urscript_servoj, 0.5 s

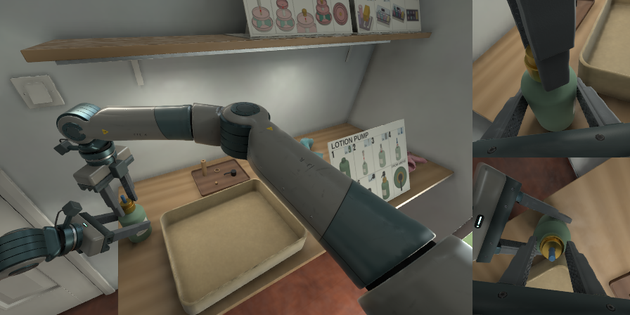R joints 95 -11 -89 69 -85 92 -163, 574 204 147, 0 0 -100, 90 -45 0, 47. L joints 70 68 -93 128 -141 29 -141, 581 198 66, 58 -58 -57, -71 -71 1, 71. Torso joints 625. Head -14 36. Camera 140 -18 586, 78 -20 -59, -24 -97 0
servoj([1.6560, -0.1954, -1.5563, 1.2047, -1.4912, 1.5980, -2.8483]) # right
rq_move(161) # right
servoj([1.2260, 1.1804, -1.6154, 2.2408, -2.4553, 0.4982, -2.4632]) # left
rq_move(113) # left
set_torso([0.625])
set_head([-0.2436, 0.6272])

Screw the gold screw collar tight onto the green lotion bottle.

servoj([1.6582, -0.1946, -1.5595, 1.2046, -1.4872, 1.5948, -2.6834]) # right
rq_move(193) # right
servoj([1.2277, 1.1786, -1.6172, 2.2393, -2.4516, 0.5009, -2.4646]) # left
rq_move(134) # left
set_head([-0.2409, 0.6274])
